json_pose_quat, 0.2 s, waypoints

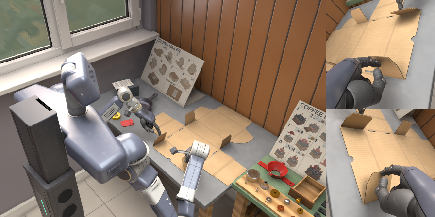R 420 -208 63, -7 2 -100, 76 65 -4, 0, tips 33 78 95, 30 115 119, 5 40 64, -10 38 59, -22 38 55. L 446 101 63, -7 -1 -100, -64 77 4, 0, tips 33 -78 94, 30 -115 119, 5 -40 64, -10 -38 59, -22 -38 55. Base. Camera -393 -818 1175, 57 55 -61, 70 -72 1
{"right": {"position": [0.420, -0.208, 0.063], "rotation": [0.034, -0.418, -0.908, 0.006], "gripper": 0.000, "thumb": [0.033, 0.078, 0.095], "index": [0.030, 0.115, 0.119], "middle": [0.005, 0.040, 0.064], "ring": [-0.010, 0.038, 0.059], "little": [-0.022, 0.038, 0.055]}, "left": {"position": [0.446, 0.101, 0.063], "rotation": [0.034, 0.341, -0.939, -0.007], "gripper": 0.000, "thumb": [0.033, -0.078, 0.094], "index": [0.030, -0.115, 0.119], "middle": [0.005, -0.040, 0.064], "ring": [-0.010, -0.038, 0.059], "little": [-0.022, -0.038, 0.055]}, "base": [0.000, 0.000, 0.000]}

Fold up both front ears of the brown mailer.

{"right": {"position": [0.422, -0.185, 0.050], "rotation": [0.022, -0.417, -0.908, 0.034], "index": [0.029, 0.112, 0.121]}, "left": {"position": [0.444, 0.077, 0.051], "rotation": [0.018, 0.343, -0.939, -0.036], "thumb": [0.033, -0.078, 0.095], "index": [0.029, -0.111, 0.121], "ring": [-0.010, -0.038, 0.058], "little": [-0.022, -0.037, 0.055]}}
